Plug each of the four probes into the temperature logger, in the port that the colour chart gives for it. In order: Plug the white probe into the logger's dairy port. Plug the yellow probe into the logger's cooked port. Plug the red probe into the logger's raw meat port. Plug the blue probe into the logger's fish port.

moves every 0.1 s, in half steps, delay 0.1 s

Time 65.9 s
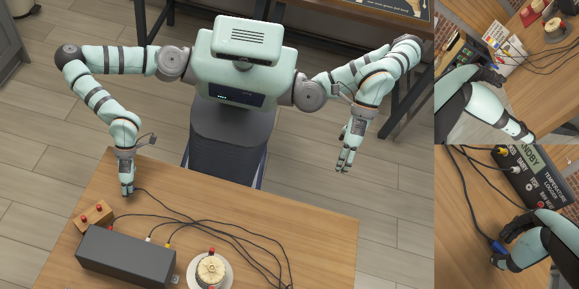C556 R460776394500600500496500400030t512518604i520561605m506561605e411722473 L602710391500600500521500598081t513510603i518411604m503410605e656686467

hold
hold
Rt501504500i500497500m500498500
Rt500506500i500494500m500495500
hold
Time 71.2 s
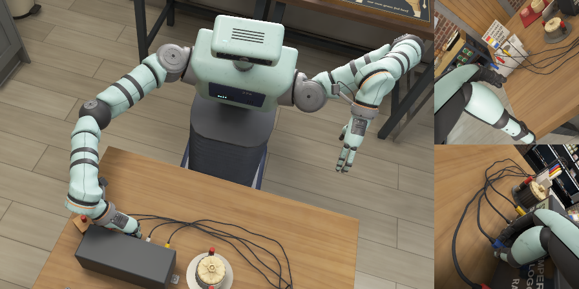C556 R465768354500600500594500467007t513529604i520548605m506549605e434734431 L602710392500600500521500598081t513510603i518411604m503410605e656686467

R493498493
R493498491
R491498491
R491500491
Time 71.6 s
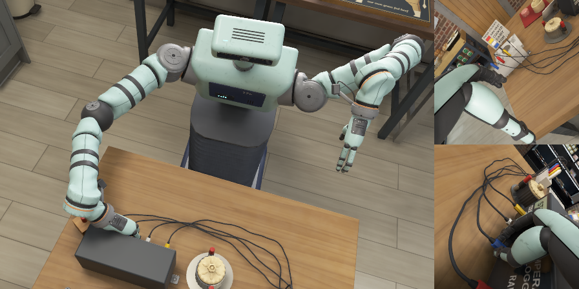C556 R464768353500600500595500468007t514530604i520548605m506549605e436734429 L602710392500600500521500598081t513510603i518411604m503410605e656686467

R488500490t505539474i495476487m498478486
R486500488t506540473i495477488m498479487
hold
hold
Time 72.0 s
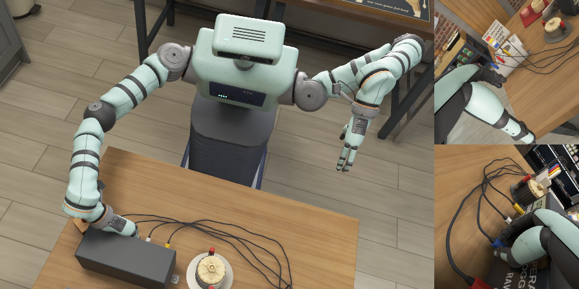C556 R463768352500600499595500468007t513530604i521549605m506550605e437734428 L602710392500600500522500598081t513510603i518411604m503410605e656686467

hold
R493500497
R498500500
R500498502
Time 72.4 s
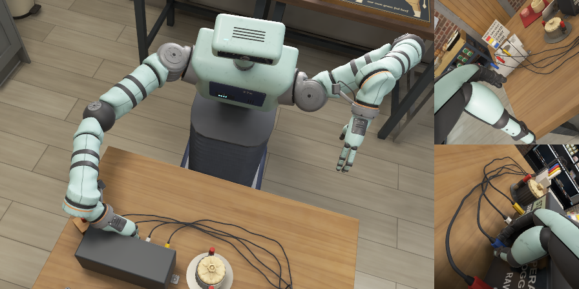C556 R464768352500600498595500468007t513530604i521548605m505549605e437734429 L602710391500600500522500598081t513510603i518411604m503410605e656686467

R501498504
hold
hold
R500498500t505532483i496482492m499483491
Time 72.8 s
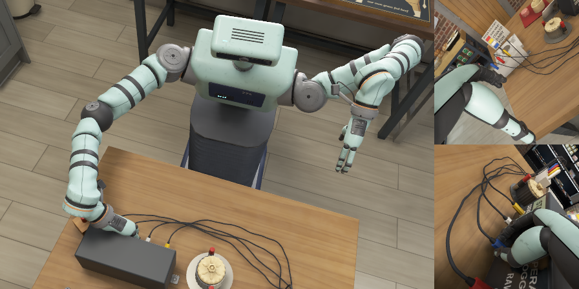C556 R464768352500600499595500468007t512530604i520548605m505549605e436734429 L602710391500600500522500598081t513510603i518411604m503410605e656686467

Rt501512496i499494498m500494497
Rt500499500i501500500m501500500
Rt500499500i501501500m501501500
R500496500t500499500i500502500m500502500
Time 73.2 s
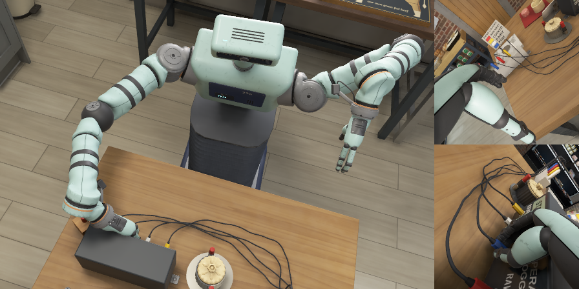C556 R464767352500600499595500468011t512527604i521550606m506551606e436734429 L602710392500600500521500598081t513510603i518411604m503410605e656686467

R500492500t500499499i500502499m499502499
R501478504t500495499i500505499m499505499
R502460512t500490500i500510500m500510500
R506438523t500488501i499513500m500513500
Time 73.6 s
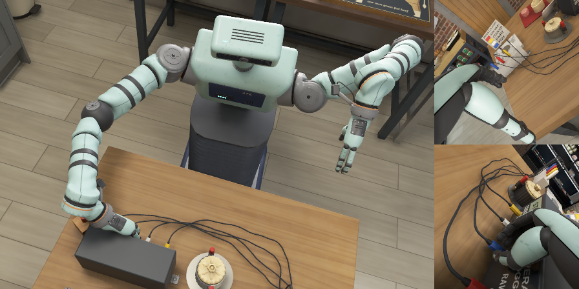C556 R464761353500600500594500467024t512521604i521557605m505558605e436732429 L602710391500600500521500598081t513510603i518411604m503410605e656686467

R510424535m500509500
R513424545m500504500e479462523
R514430552
R515436560
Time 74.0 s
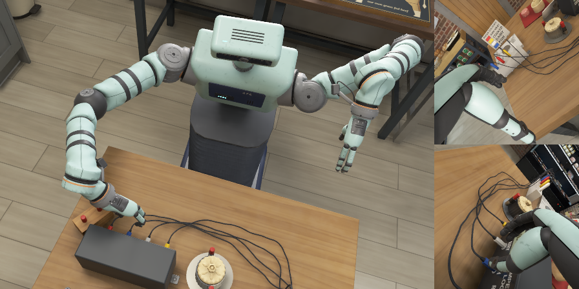C556 R467746363500600500594500467038t512514605i520565605m505565605e430723435 L602710391500600500521500598081t513510603i518411604m503410605e656686467

R518442562
R517454554
R512470541
R505486521
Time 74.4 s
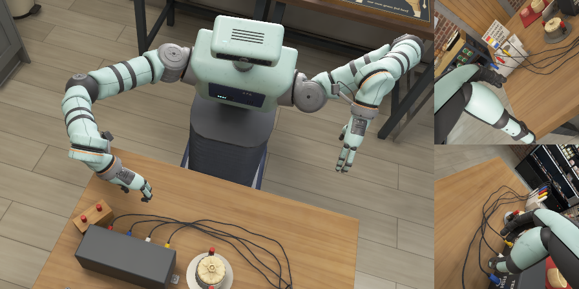C556 R470738373500600500594500467038t512514605i520565605m505565605e425719442 L602710392500600500521500598081t513510603i518411604m503410605e656686467

R501494508
hold
hold
hold
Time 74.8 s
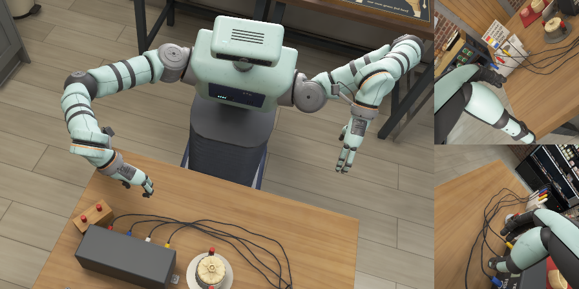C556 R470737373500600500594500467038t512514605i520565605m505565605e425719443 L602710391500600500522500598081t513510603i518411604m503410605e656686467

hold
hold
hold
hold
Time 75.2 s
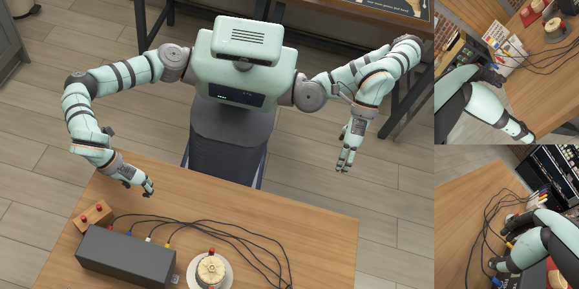C556 R470737373500600500594500467038t512514605i520565605m505565605e425719443 L602710391500600500521500598081t513510603i518411604m503410605e656686467

hold
hold
hold
hold
